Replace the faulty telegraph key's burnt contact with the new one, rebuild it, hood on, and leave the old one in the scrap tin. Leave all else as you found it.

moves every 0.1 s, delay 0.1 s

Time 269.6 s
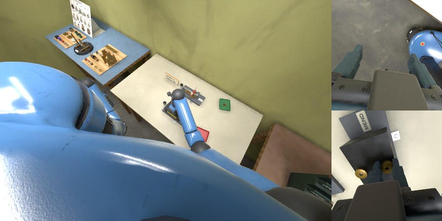C564 R518691340500600500435500424024e543641265 L388685356500600500593500463094e435644294

R500499499500449500500
R500498499500449500500
R500498499500449500500
R500498499499449500500
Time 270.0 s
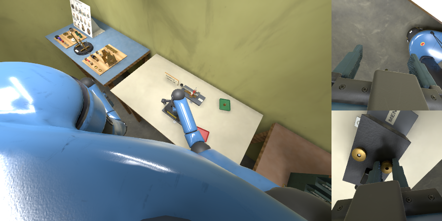C564 R518691340500600500507500400024e543641264 L388685356500600500593500463094e435644294

R500498499499449500500
R500498499500449500500
R500498499500449500500
R500497499499449500500
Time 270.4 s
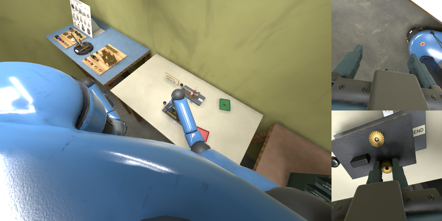C564 R518690340500600500576500435024e543641264 L388685356500600500593500463094e436644294

R500497499499449500500
R500497499500450500500
R500497499500450500500
R500497499500449500500
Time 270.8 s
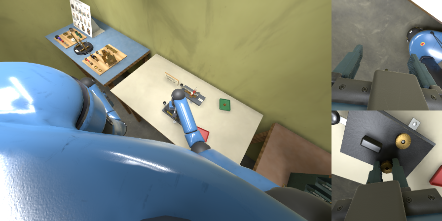C564 R518690340500600500600500507024e543641264 L388685356500600500593500463094e436644294

R500497499500449500500
R500496499500449500500
R500496499500449500500
R500496499500453500500
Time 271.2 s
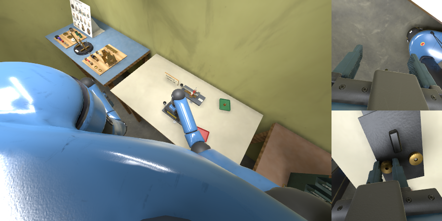C564 R518690340500600500566500575024e543641264 L388685356500600500593500463094e436644294

R500498499500471500500
R500500500500490500500
hold
hold
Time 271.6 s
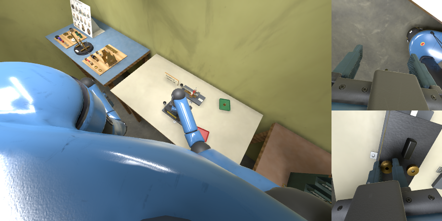C564 R518689341500600500525500597024e543641265 L388685356500600500593500463094e436644294

R500490499
R500481499500501500500
R502485499500507500500
R505494498500513500500
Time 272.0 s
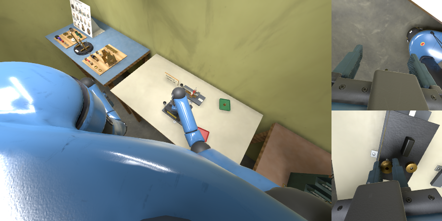C564 R518685340500600500526500597024e543641265 L388685356500600500593500463094e436644294

R509499497500516500500
R513501496500518500500
R518503495500518500500
R522505494500518500500
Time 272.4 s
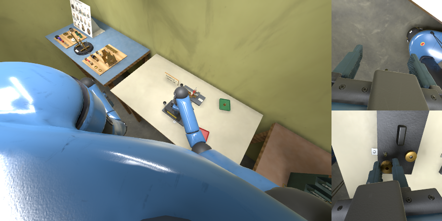C564 R522684339500600500548500588024e545642264 L388685356500600500593500463094e436644294

R525507492500518500500
R528507492500518499500
R531508491500517499500
R533509490500517500500
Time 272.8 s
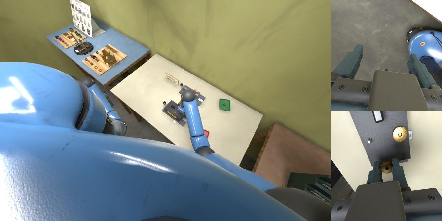C564 R533687336500600500571500571024e549644259 L388685356500600500593500463094e436644294

R535511490500518500500
R536511489500518500500
R537512489500518500500
R537512489500518499500
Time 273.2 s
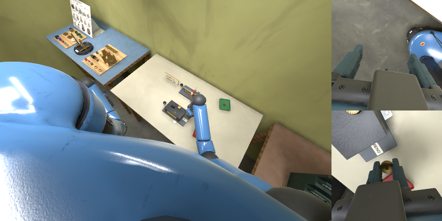C564 R549692331500600500587500549024e554647253 L388685356500600500593500463094e436644294

R536512489499517499500
R536512490500517500500
R535513490500518500500
R533512490500518499500
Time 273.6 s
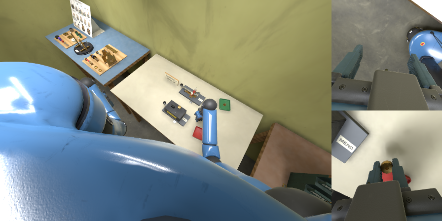C564 R563697328500600500596500527024e557648248 L388685356500600500593500463094e435644294

R531511491500518499500
R529511491500518500500
R525511492500517500500
R522510493500517499500
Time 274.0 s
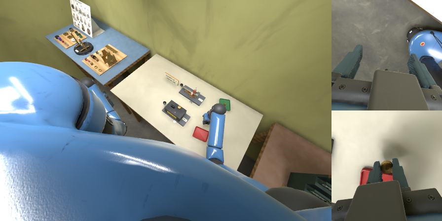C564 R579703323500600500600500495024e559648245 L388685356500600500593500463094e435644294

R518508495500518499500
R514507496500518500500
R510505498500516500500
R505504499500514500500
